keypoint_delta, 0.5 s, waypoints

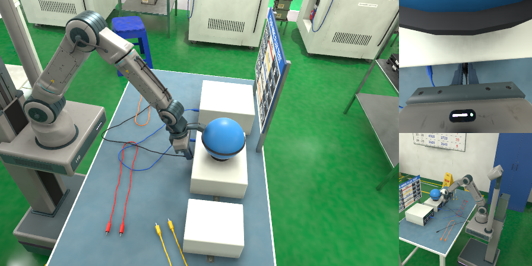R 22 850 727, 31 95 -2, -8 0 -100, 11. Base. Camera 904, 5 71 71, 100 -7 0

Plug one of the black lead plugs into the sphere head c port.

R501501500504498489505498511 B500500500
